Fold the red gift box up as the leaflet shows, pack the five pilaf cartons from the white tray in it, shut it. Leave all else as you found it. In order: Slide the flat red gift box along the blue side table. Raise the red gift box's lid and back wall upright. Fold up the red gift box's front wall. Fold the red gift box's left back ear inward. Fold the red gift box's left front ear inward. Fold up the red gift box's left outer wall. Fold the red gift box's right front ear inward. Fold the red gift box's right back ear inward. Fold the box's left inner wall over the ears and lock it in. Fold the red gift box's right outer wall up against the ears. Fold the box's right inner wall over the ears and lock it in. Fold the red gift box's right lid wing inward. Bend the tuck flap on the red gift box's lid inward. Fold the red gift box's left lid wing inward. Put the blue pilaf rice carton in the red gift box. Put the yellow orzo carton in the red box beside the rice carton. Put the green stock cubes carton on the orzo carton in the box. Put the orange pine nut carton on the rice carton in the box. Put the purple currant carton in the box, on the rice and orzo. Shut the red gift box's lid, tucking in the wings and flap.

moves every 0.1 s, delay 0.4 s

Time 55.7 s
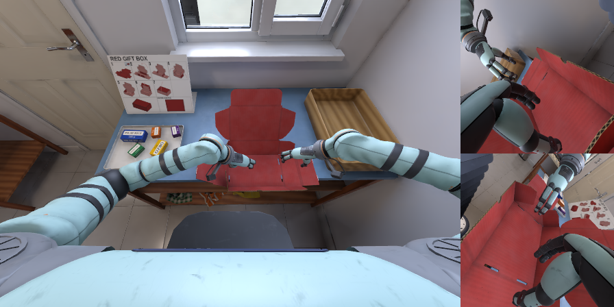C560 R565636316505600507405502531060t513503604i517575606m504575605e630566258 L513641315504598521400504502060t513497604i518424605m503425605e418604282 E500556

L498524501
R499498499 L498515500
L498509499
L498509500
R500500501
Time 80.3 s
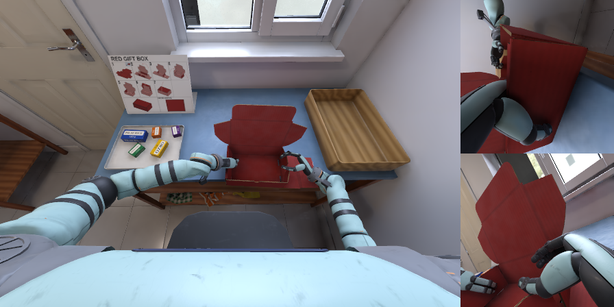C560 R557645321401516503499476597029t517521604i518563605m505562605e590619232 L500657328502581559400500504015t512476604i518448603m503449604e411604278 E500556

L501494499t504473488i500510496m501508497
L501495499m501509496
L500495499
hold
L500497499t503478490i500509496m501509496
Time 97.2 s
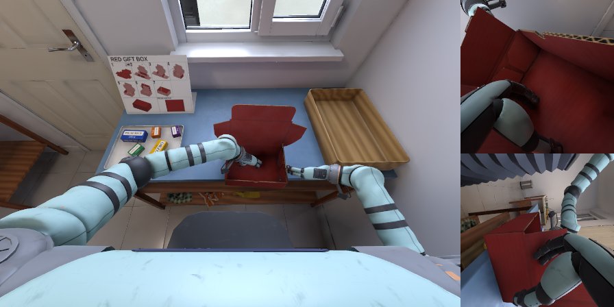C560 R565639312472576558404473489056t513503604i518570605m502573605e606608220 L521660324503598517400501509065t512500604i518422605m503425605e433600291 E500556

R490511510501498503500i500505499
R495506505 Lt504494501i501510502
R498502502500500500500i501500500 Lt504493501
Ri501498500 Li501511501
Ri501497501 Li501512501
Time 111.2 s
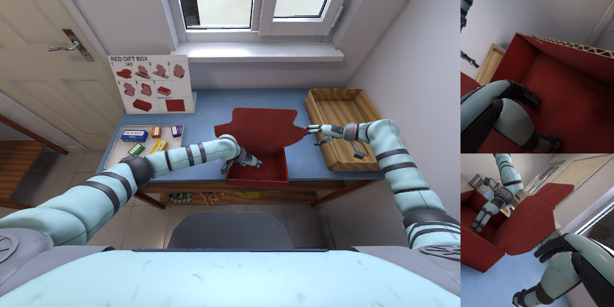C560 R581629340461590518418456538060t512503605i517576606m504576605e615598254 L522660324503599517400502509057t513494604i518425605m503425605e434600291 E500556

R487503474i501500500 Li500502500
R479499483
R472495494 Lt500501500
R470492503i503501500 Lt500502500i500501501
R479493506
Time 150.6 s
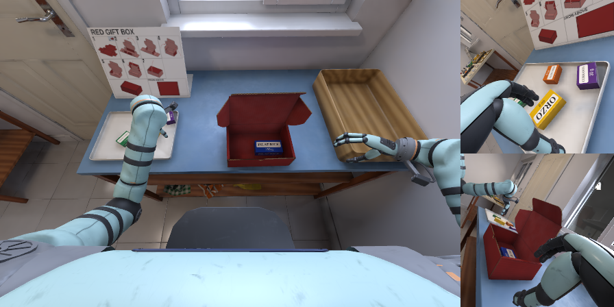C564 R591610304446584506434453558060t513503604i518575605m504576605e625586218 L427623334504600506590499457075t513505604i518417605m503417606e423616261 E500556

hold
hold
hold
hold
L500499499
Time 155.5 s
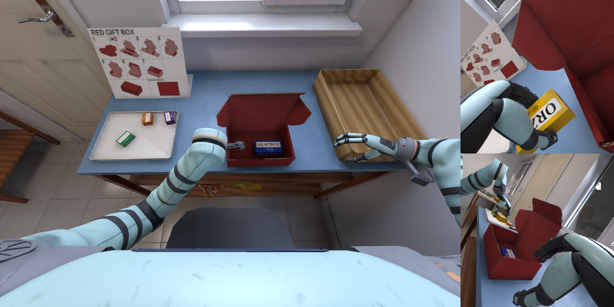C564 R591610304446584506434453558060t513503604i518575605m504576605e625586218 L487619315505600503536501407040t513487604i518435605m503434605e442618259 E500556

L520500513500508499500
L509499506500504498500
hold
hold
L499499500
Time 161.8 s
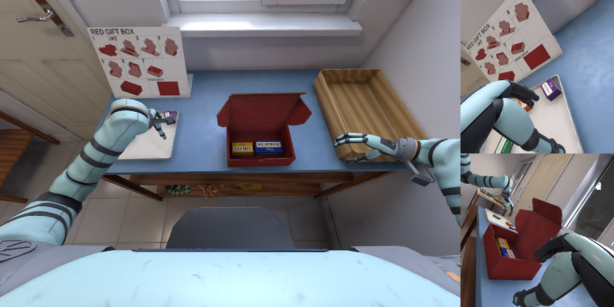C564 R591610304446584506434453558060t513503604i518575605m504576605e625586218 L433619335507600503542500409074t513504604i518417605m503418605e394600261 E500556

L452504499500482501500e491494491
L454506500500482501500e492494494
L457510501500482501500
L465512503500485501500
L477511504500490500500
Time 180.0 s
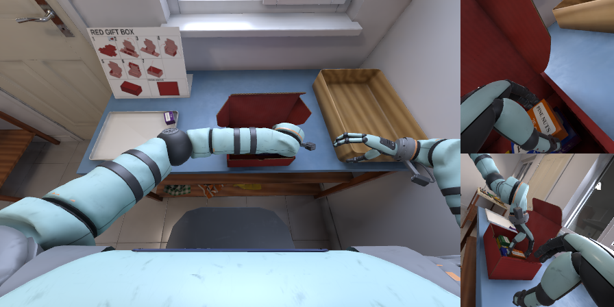C564 R591610304446584506434453558060t513503604i518575605m504576605e625586217 L547631326517599501502501400051t513496605i518433606m503433606e465584295 E500556

L499498498500499500500t501492500i499505499m500503499
Lt500497500i500502500m500501500
Lt500501500i500499500m500499500e502494503
Lt500501500i500499500m500498500
Lt500502500i500498500m500498500
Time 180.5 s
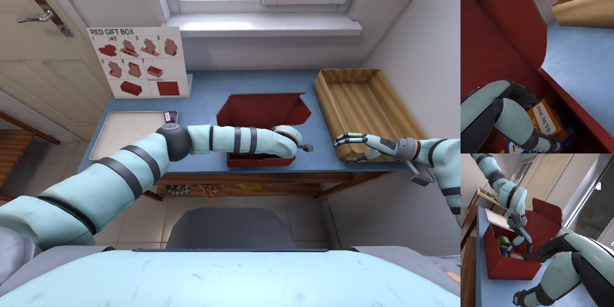C564 R591610304446584506434453558060t513503604i518575605m504576605e625586217 L547633326517599501502501400051t513496605i518433606m503433606e465582296 E500556

Lt500502500i500497500m500497500
Lt500506500i500493500m500493500
Lt500508500i500487500m500487500
Lt500506500
Lt500501500
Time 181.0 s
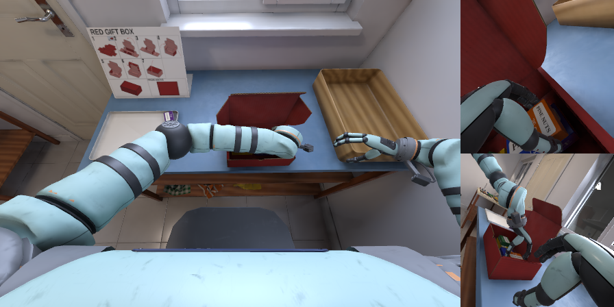C564 R591610304446584506434453558060t513503604i518575605m504576605e625586217 L547633326517599501503501400055t513498605i518431606m503431606e465580297 E500556

L499499498t500498500m500498499
hold
L499498497e501494502
L499495497e501492503
L499490497
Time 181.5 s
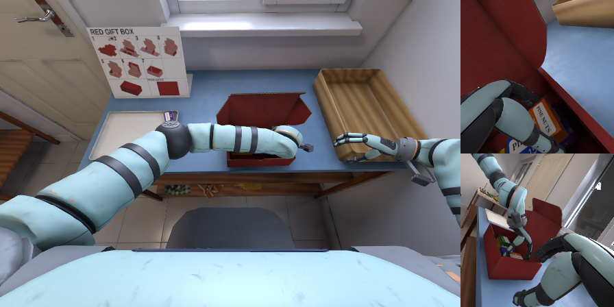C564 R591610304446584506434453558060t513503604i518575605m504576605e625586217 L547633326517599501503501400075t513505605i518418606m503418606e465580297 E500556

L496480495
L492472492
L481472487500499500500
L470477483500497500500e475499508
L459485484500497500500e467501508
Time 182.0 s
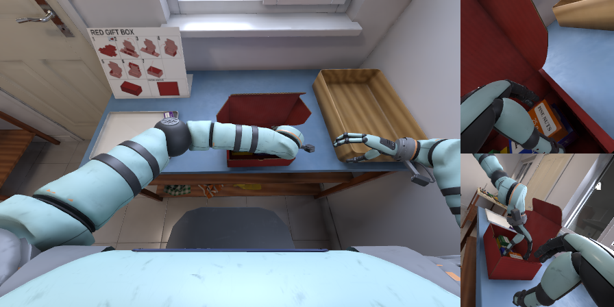C564 R591610304446584506434453558060t513503604i518575605m504576605e624586217 L547630325517599501503501400073t513504605i518418606m503418605e465578298 E500556

L452492488500497500500e459510502
L448497491499497501500e455513498
L446499493499497501500e454508497
L446500493500497501500e452503496
L446500493500496501500e451500493
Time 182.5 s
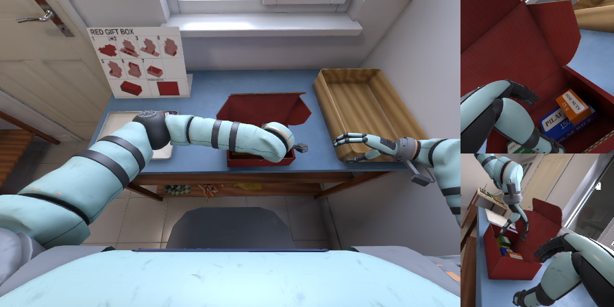C564 R591610304446584506434453558060t513503604i518575605m504576605e624586217 L532619318518598502507501400074t513504605i518418606m503418605e453577302 E500556

L446500494499496501500e451497490
L446500495499497501500e449494487
L446500498499497501500
L448500503500496500500
L452501514500496500500
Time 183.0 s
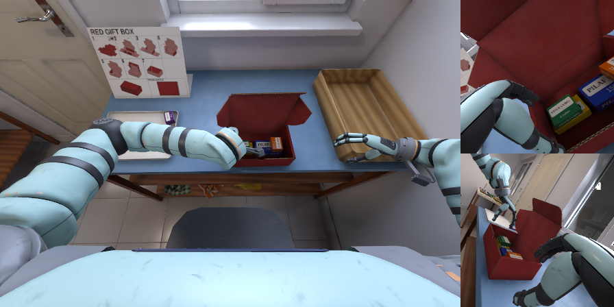C564 R591610304446584506434453558060t513503604i518575605m504576605e625586217 L503618315518598503513501401074t513504605i518418606m503418605e427581300 E500556

L457501524500497501500
L461501532500497501500
L463501537500497500500e478480489
L464501539500497500500
L464501539500496500500
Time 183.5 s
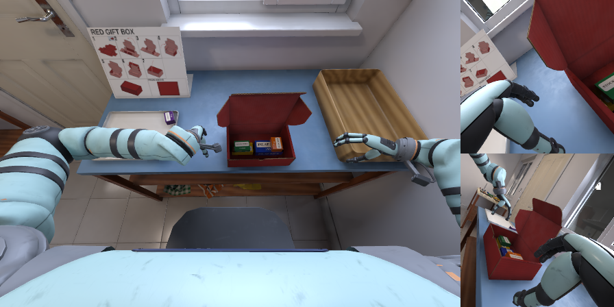C564 R591610304446584506434453558060t513503604i518575605m504576605e625586218 L476619319518598504519500402074t513504605i518418606m503418605e400576290 E500556

L464501538500496500500
L464501538501497500500
L465501539501497500500
L465502538501497500500
L466505534501497500500
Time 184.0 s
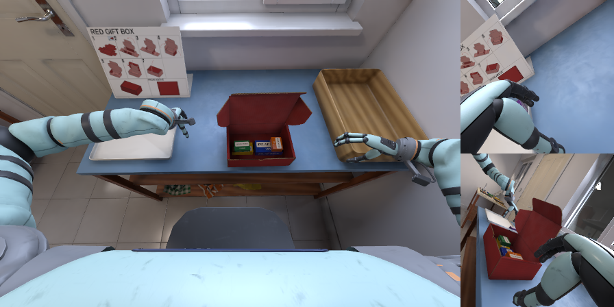C564 R591610304446584506434453558060t513503604i518575605m504576605e625586217 L456620340517598504525500403074t513504605i518418606m503418605e388566284 E500556

L468508529501497500500
L475511520500497500500e503501503
L483511510
L492506504501499501500
hold
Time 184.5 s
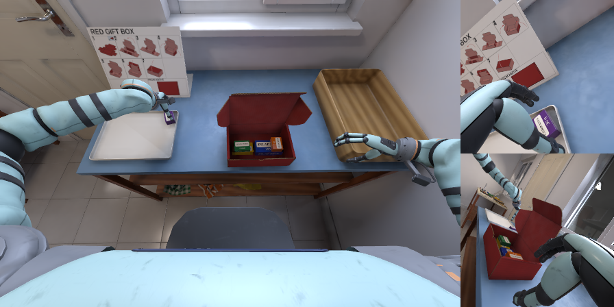C564 R591610304446584506434453558060t513503604i518575605m504576605e625586217 L437623360517598505530500404074t513504605i518418606m503418605e386563282 E500556

hold
hold
hold
hold
L500499499
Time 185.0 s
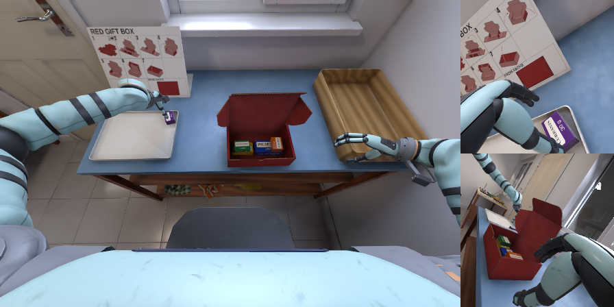C564 R591610304446584506434453558060t513503604i518575605m504576605e625586217 L431627365516599506532501405074t513504605i518418606m503418605e386564283 E500556

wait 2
L499505498t500498500i500502500m500503500
L499513498t500496500i500504500m500505500
L499520498500501500500t500496500m500505500
L499523498t500496500i500503500m500505501
L499518499t500496500i500503500m500505501
L499512499t500496500i500503500m500505500
L499506499t500496500i500503500m500505500
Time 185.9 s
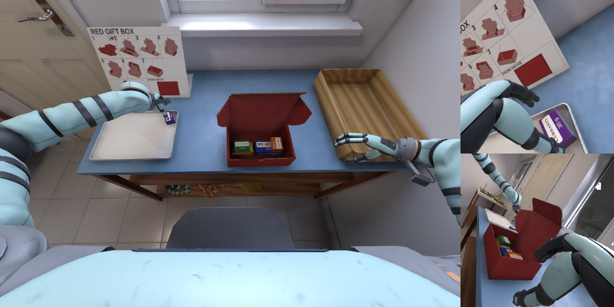C564 R591610304446584506434453558060t513503604i518575605m504576605e625586217 L431630365516599506532501405070t513502605i518420606m503420605e387566283 E500556

L499503499t500496500i500503500m500505500
Lt500496500i500503500m500505500
L500499499t500496500i500503500m500505500
Lt500501500i500504500m500500499
hold
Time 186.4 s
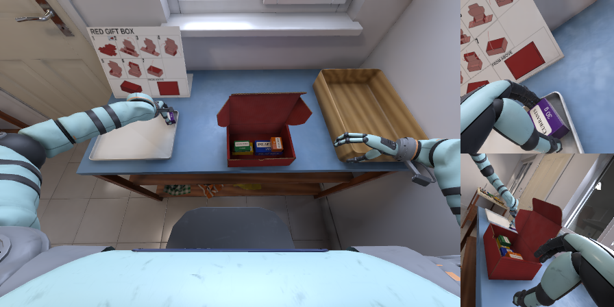C564 R591610304446584506434453558060t513503604i518575605m504576605e625586217 L431639364516599506531500405058t513496605i518425606m503427605e389571283 E500556

Li500504500
L500498499t500499500i500499500
L500493499t500494500i500501500m500502500
L500487498t500489500i500504500m500503500
L503478496t500488500i500506500m500504500
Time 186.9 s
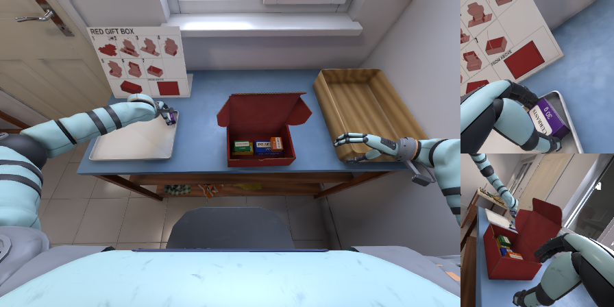C564 R591610304446584506434453558060t513503604i518575605m504576605e625586217 L431640364516599506531501405054t513496605i518430606m503430605e389572283 E500556

L508470491500501500500t500490500i500507500
L518470482500502500500t501490499i500508499m500506499
L528473474500503499500e496488500
L533479468500504500500i500507499e498492501
L536486463499504500500e502499502
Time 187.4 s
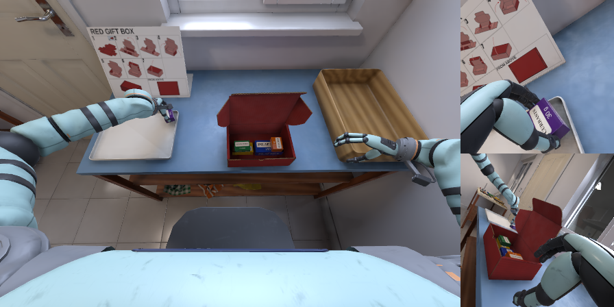C564 R591610304446584506434453558060t513503604i518575605m504576605e625586217 L432633363516599506531501405051t513493605i518430606m503430605e388569282 E500556

L537492460499503500500e504504503
L537495459500503499500
L537496459500504499500
L536495459499504500500
L537495459499504500500
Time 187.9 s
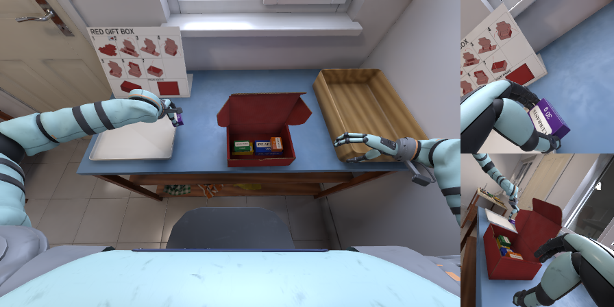C564 R591610304446584506434453558060t513503604i518575605m504576605e625586217 L448622348516599505525501403050t513494604i518431605m503431605e385564282 E500556

L537496460499504500500
L538496464500504500500e527516516
L540496469500504500500e534516519
L545497480499504500500e542516520
L549498491499504500500e548514520
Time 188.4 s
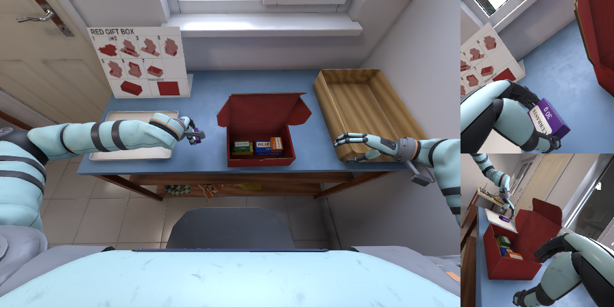C564 R591610304446584506434453558060t513503604i518575605m504576605e625586218 L469620325517598504519501402050t513494604i518431605m503431605e391571285 E500556

L551499500500503500500e550510518
L552499506500503499500e550506516
L551498511500504499500e548502513
L550499514500504499500e546499510
L549499516500504499500e545496507
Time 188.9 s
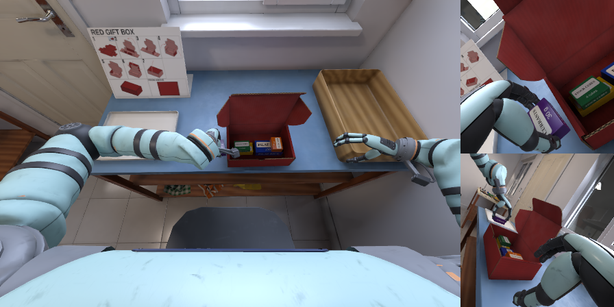C564 R591610304446584506434453558060t513503604i518575605m504576605e625586218 L493619314517599502512500401050t513494604i518431605m503431605e411580295 E500556

L547500516501504499500e543495504
L536499512e533495501
L523498508501502499500
L511498504
L502499501500500499500
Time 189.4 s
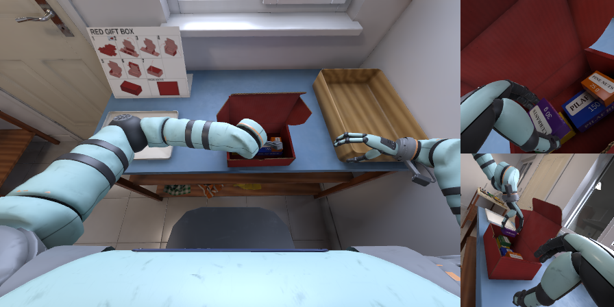C564 R591610304446584506434453558060t513503604i518575605m504576605e625586217 L522620321516599500505500400050t513494604i518431605m503431605e438580301 E500556

hold
hold
hold
hold
L499498500
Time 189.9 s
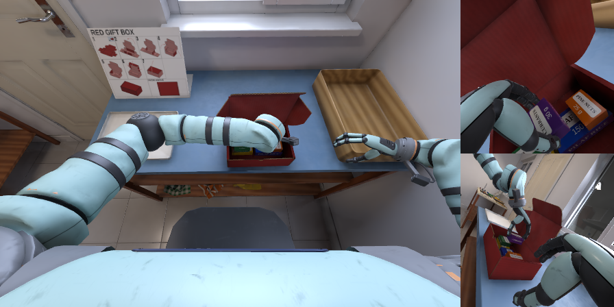C564 R591610304446584506434453558060t513503604i518575605m504576605e625586217 L531620324517599501503500400050t513494604i518431605m503431605e449579302 E500556

L498498500
hold
hold
L499498499
hold
L499501499t499489500m500504500
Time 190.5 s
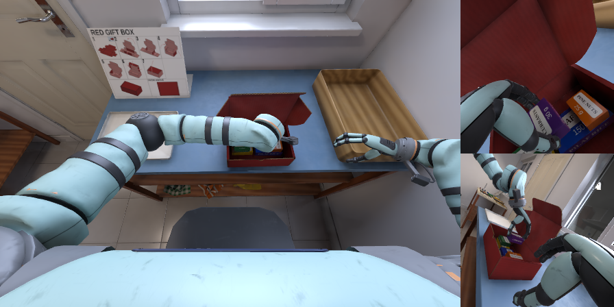C564 R591610304446584506434453558060t513503604i518575605m504576605e625586217 L531620325517599501503500400050t513494604i518431605m503431605e449579302 E500556

L499505500
L499511500
L499517500
L499520500
L499517500
L499512499t501489500
L499506499
